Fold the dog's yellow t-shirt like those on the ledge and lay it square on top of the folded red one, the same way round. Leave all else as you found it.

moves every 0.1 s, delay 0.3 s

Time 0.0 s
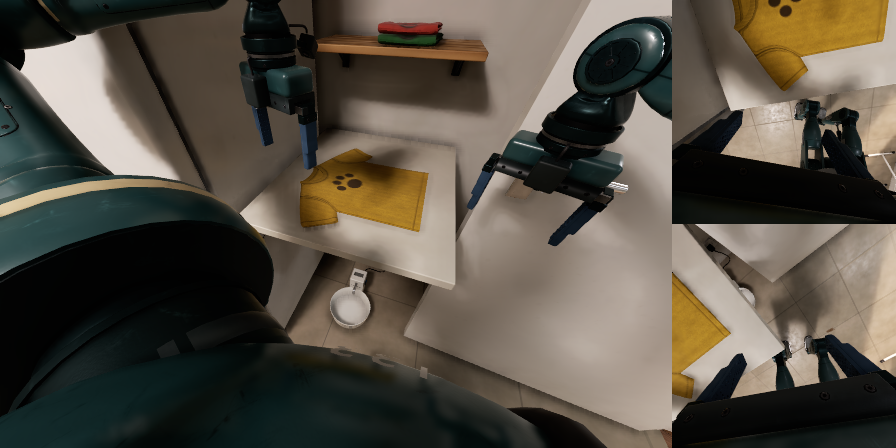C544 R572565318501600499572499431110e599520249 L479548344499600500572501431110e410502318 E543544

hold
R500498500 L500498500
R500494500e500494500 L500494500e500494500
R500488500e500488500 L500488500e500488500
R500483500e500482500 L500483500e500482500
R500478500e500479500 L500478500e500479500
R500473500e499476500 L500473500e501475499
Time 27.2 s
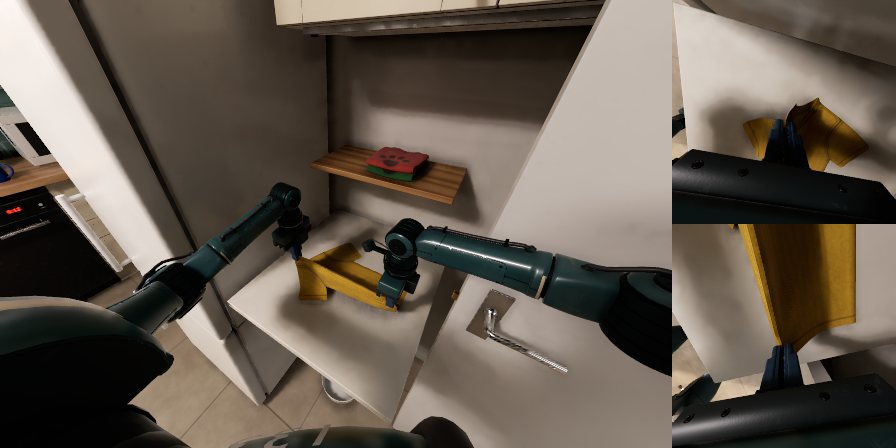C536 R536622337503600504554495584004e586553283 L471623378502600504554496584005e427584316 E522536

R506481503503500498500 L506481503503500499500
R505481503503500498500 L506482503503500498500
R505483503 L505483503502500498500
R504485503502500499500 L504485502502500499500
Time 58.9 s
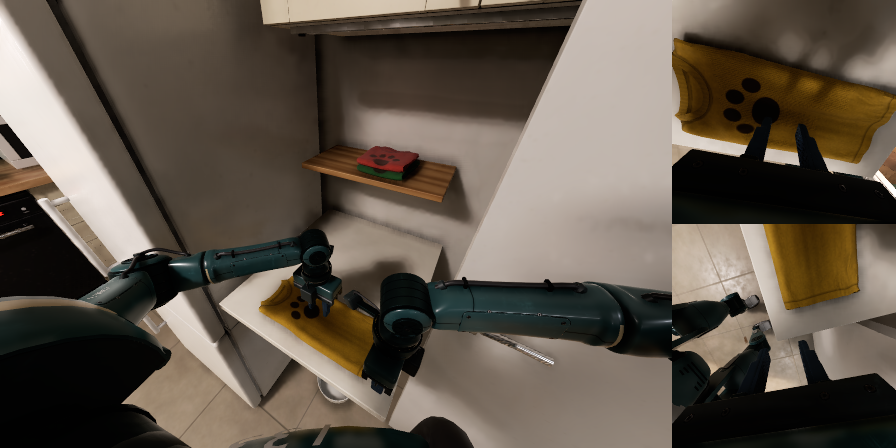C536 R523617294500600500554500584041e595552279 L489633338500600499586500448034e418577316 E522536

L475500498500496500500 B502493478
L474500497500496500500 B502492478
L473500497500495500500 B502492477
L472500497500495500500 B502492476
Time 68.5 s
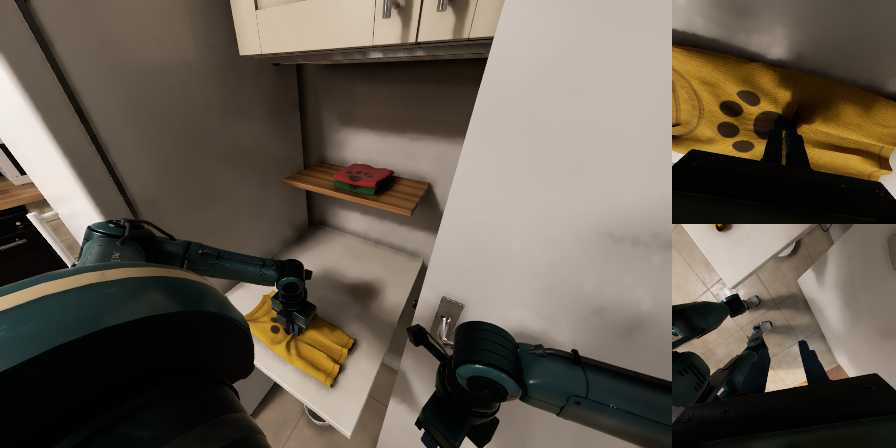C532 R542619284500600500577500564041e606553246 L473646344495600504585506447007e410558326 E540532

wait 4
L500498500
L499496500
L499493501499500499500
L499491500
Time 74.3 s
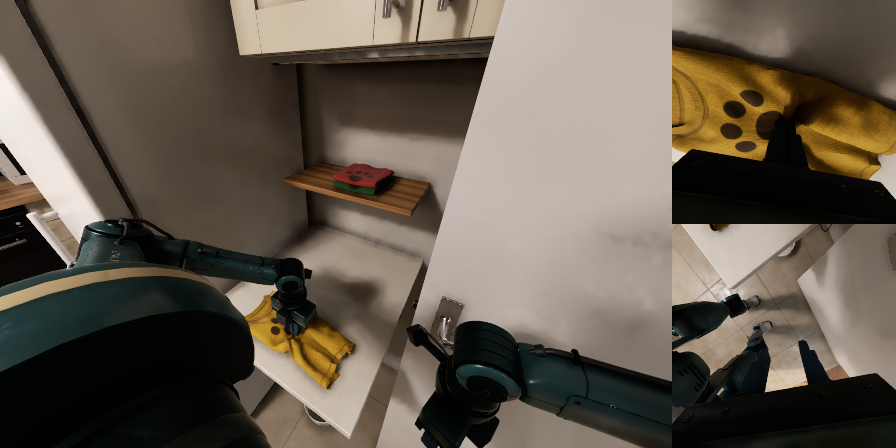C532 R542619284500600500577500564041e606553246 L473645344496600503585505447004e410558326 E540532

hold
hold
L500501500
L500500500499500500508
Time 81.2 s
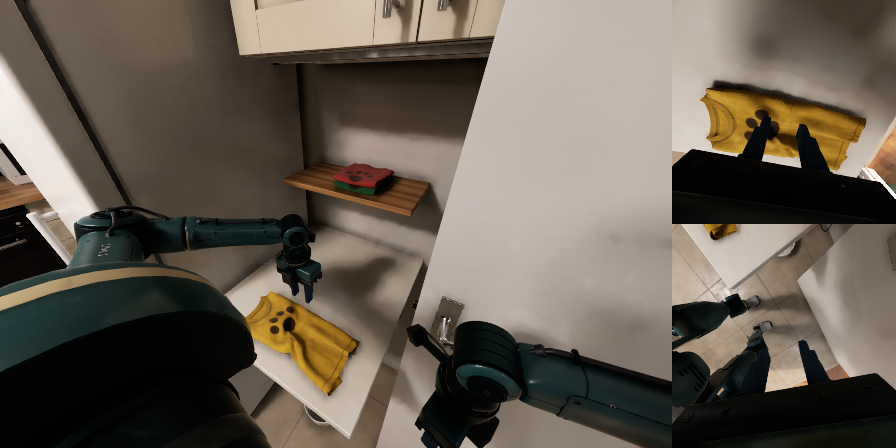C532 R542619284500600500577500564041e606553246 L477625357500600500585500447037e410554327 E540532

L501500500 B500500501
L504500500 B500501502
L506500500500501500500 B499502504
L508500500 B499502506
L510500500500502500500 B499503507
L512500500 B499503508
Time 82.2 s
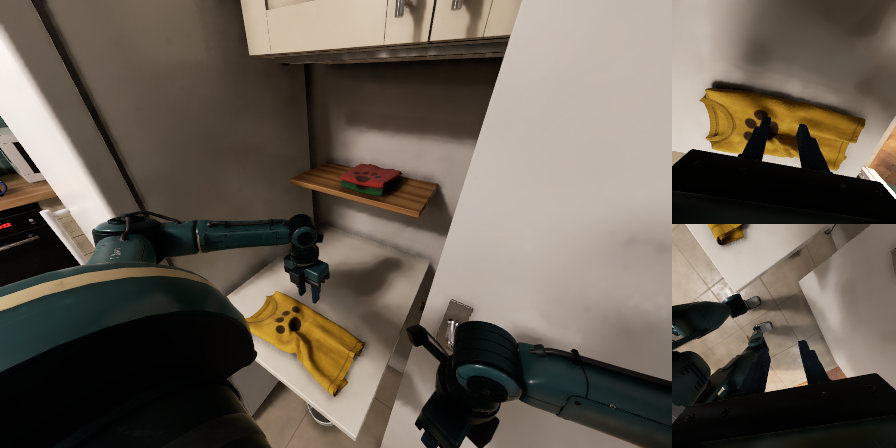C532 R542619284500600500577500564041e606553246 L483625357500600500583500445037e414558329 E540532

L522501499500503500500 B497506516
L524500498500504500500 B497507517
L525500497500504500500 B497507518
L526500497500504500500 B497508520
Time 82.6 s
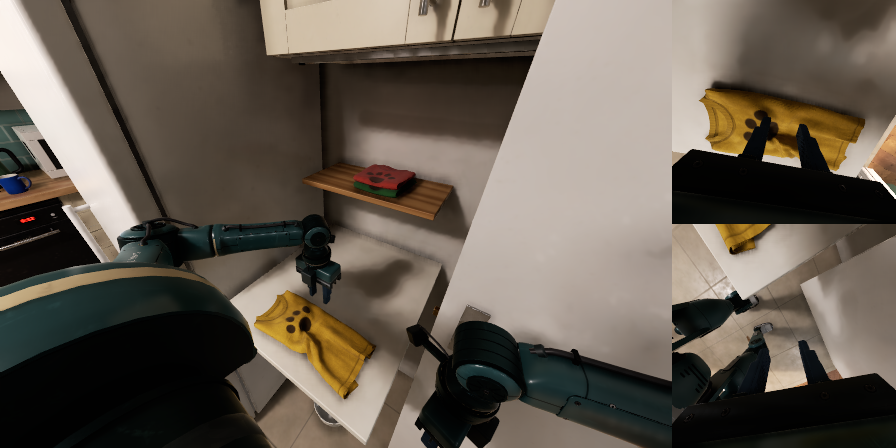C532 R542619284500600500577500564041e606553245 L491625356501600500581499441037e420563332 E540532

L528500497500504500500 B497508521
L529500495500505500500 B497508522
L530500495500505500500 B496509522
L532500494500505500500 B496509523
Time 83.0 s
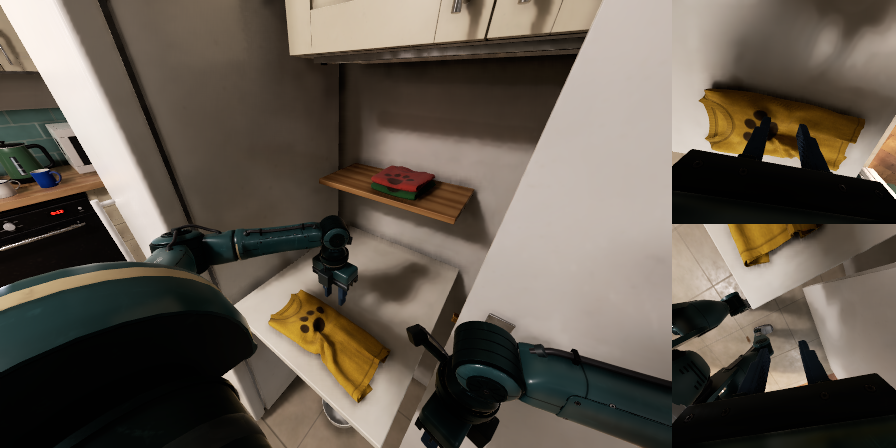C532 R542619284500600500577500564041e606553245 L501625355500600500578500437037e429569335 E540532

L532500494500505500500 B496510524
L532500493500505500500 B496509524
L533500492500505500500 B496510525
L533500492500505499500 B496510525
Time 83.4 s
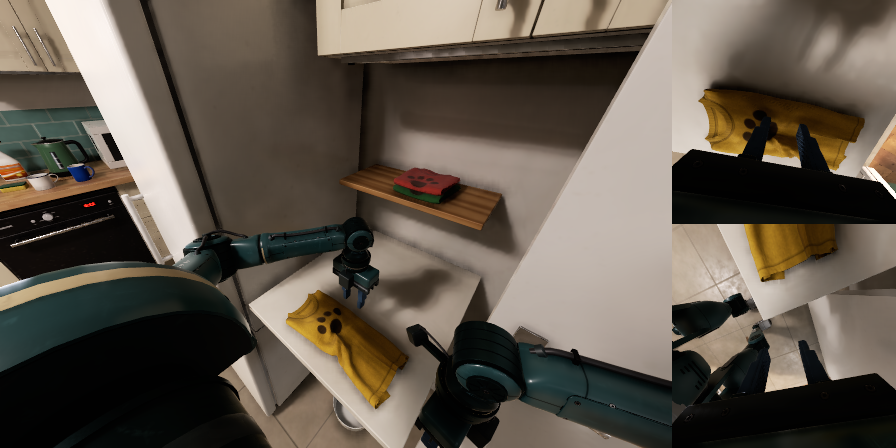C532 R542619284500600500577500564041e607553245 L514625353500600499573500431037e441573338 E540532

L534500491500505499500e531502502 B496510526
L533500490500505500500 B496510525
L533500489500505500500 B496510525
L533500489500505500500 B496510525
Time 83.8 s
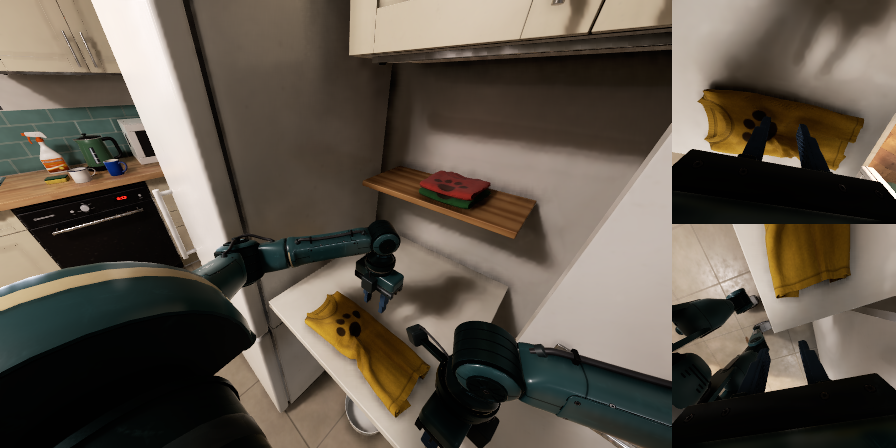C532 R542619284500600500577500564041e607553245 L528625350500600499568499426037e454577339 E540532

L532500489500505500500 B496510526
L532500488500505500500 B496510525
L531500487500505499500 B496510525
L530499487500505499500 B496509524
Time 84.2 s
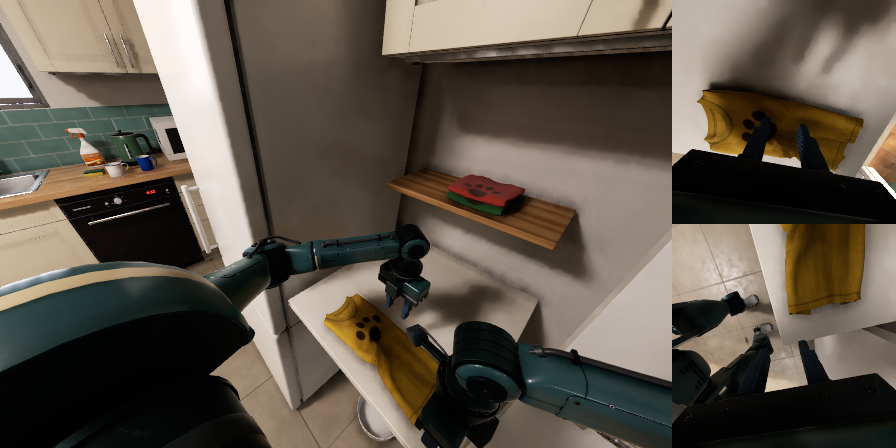C532 R542619284500600500577500564041e607553245 L542626345500600499562499422037e468578338 E540532

L529500487500505500500 B496509524
L528500487501505500500 B496509523
L527500487501505500500 B497509522
L525500487500504500500 B497508521
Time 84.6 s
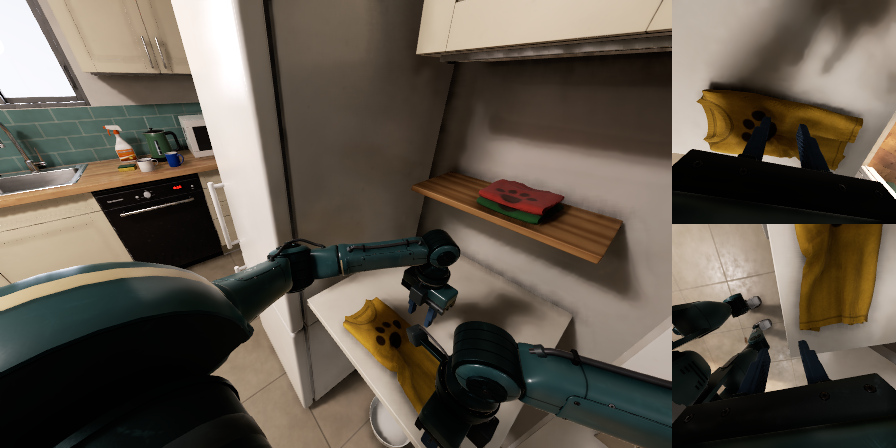C532 R542619284500600500577500564041e607553245 L555626340500600499556499417037e480578336 E540532

L524500487500504500500 B497508520
L523500487500504499500 B497508519
L521500488500504499500 B497507517
L519500490500503500500 B497506516
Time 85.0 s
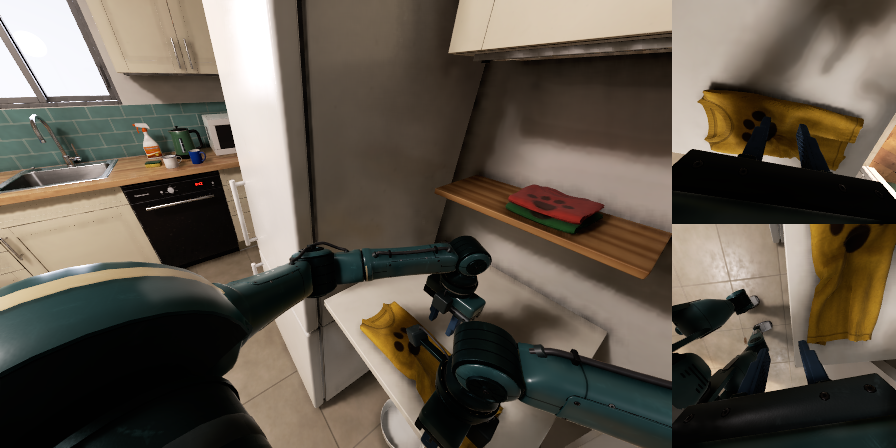C532 R542619284500600500577500564041e606553245 L566626334500600499551500414037e491577332 E540532

L518500490500503500500 B497506515
L516499490500503500500 B498506514
L514500491 B498505513
L513500492500502500500 B498504511
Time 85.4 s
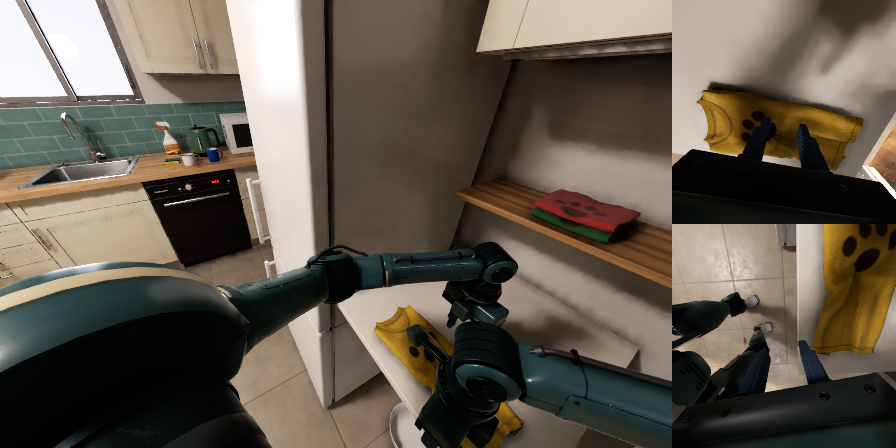C532 R542619284500600500577500564041e606553245 L574626330500600499546499411037e499576328 E540532

L511500493500502500500 B499503509
L509499494500502500500 B499503508
L507500496 B499503506
L504501497500501500500 B499502505
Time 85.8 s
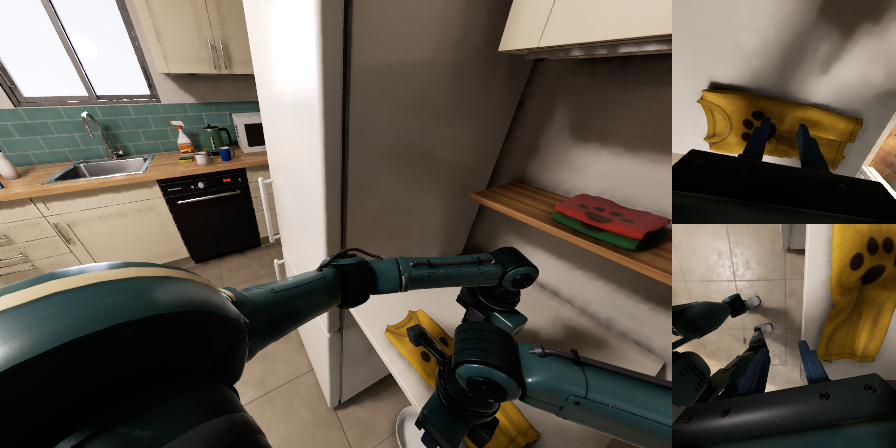C532 R542619284500600500577500564041e606553246 L580626326500600499543499410037e505574324 E540532

L503500497
hold
hold
hold
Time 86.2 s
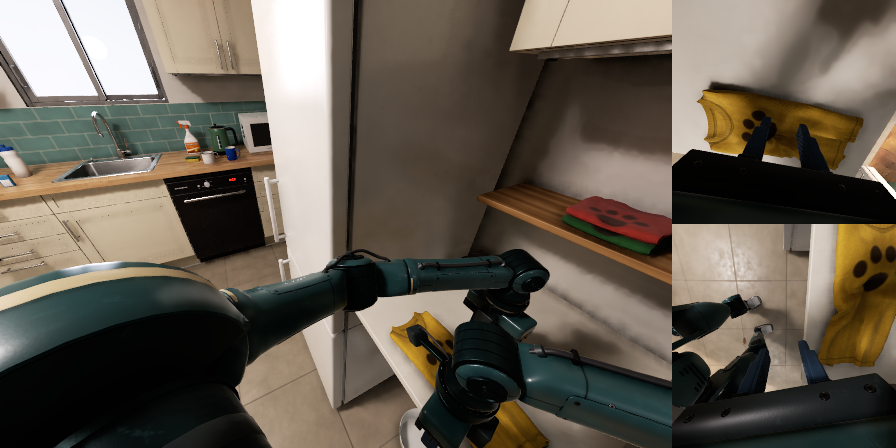C532 R542619284500600500577500564041e606553246 L583625324500600499541499409037e508573322 E540532

hold
L500500500 E494500
E473502
E440505
E406508
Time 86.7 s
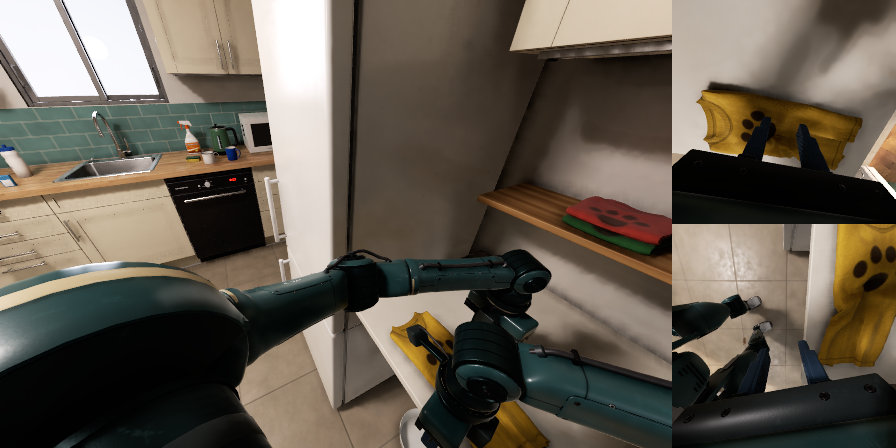C532 R542619284500600500577500564041e606553246 L583625324500600499541499409037e508573322 E540532

E380510
E369511
E375510
E398508
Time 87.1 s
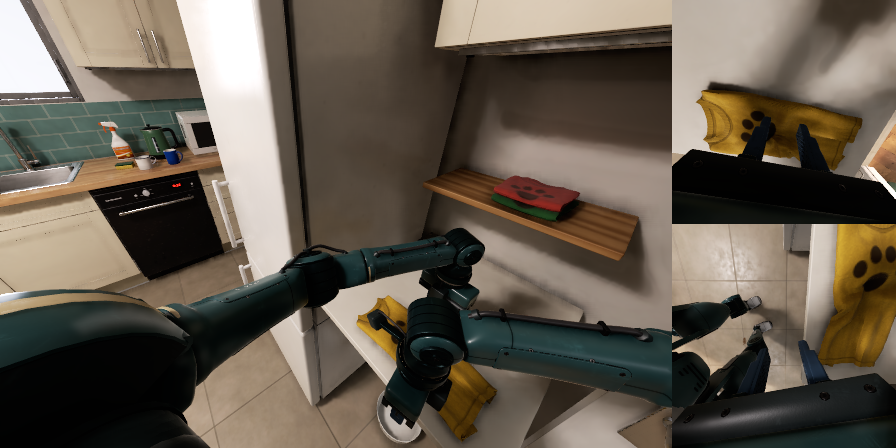C533 R526619292500600500559500581041e598553272 L556625342500600499563499422037e484573321 E525533

E433506
hold
hold
hold
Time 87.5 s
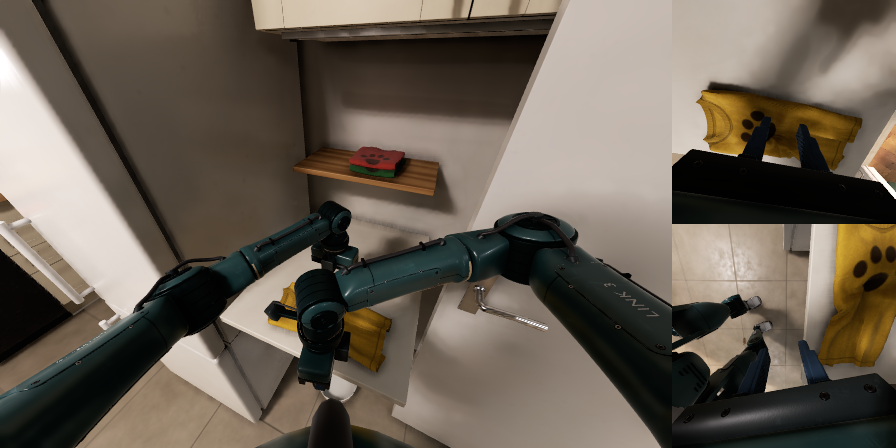C536 R492618297500600500512500599041e565552314 L495624355500600499592499462037e442572302 E497536

hold
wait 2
R505503504500501500496 L491501496500500500497
R511506508500501500492 L482503491500500500494
R514508510500501500500 L476504488
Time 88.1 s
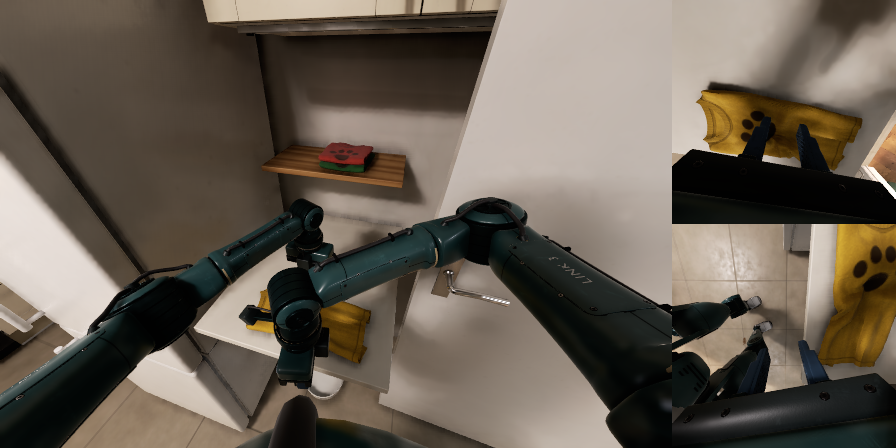C536 R487618297500600500504500600041e558552319 L485624354501600499595499469037e436572297 E492536

R515508511500502500496 L475504487500500500496
R516509511 L474506487500499500500
R517510512500501500495 L473506487500499500496
R517511512500501500500 L473507487
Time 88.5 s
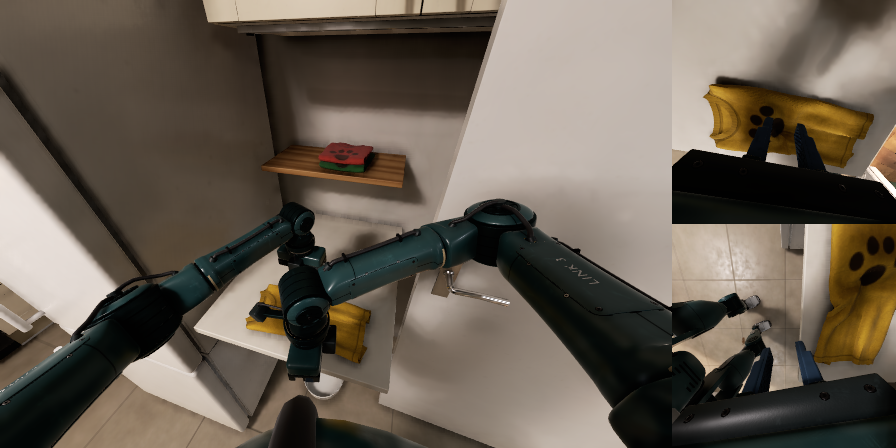C536 R491620299500600500506500600033e562552319 L479625351500600499595499469031e429574295 E492536

R516511512500502500496 L474507487500500500496
R515512511 L475509486
R515512511500502500495 L476509487500500501496
R514513510 L478509488
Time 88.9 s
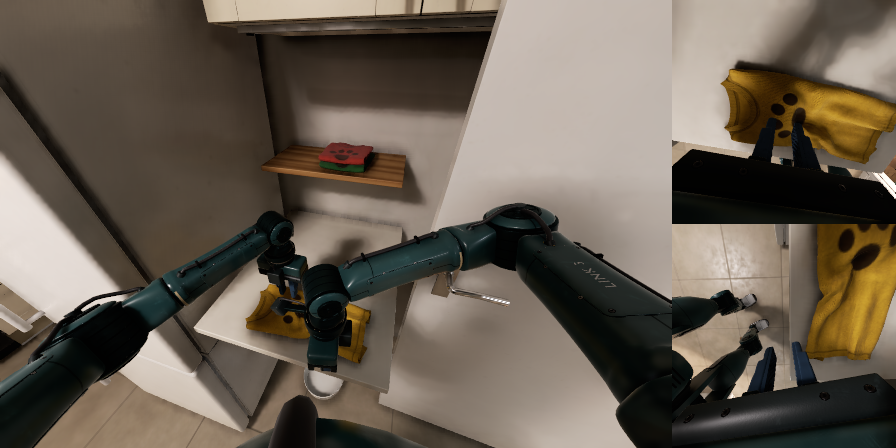C536 R497624304500600500508500600024e570554317 L468627346501600500595499470023e418578290 E492536

R512513509501501500496 L480509490500500500496
R511513507 L483510490
R509513507 L485510491
R508513506 L487510492
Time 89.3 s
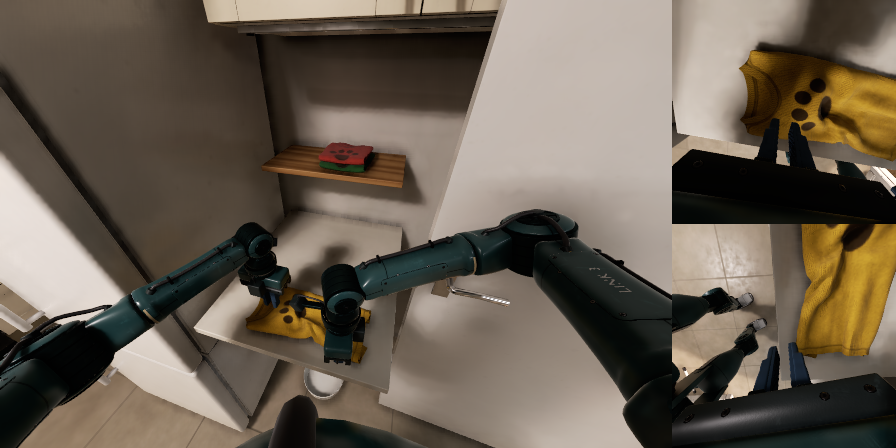C536 R504629308500600500510501599015e576555316 L458631340500600500595500470015e409580284 E492536

R507513506500500500497 L488510494500499500496e490500492
R506512504 L490510494
R506512503500500500495 L491511494500500500495
R505511503 L493511495
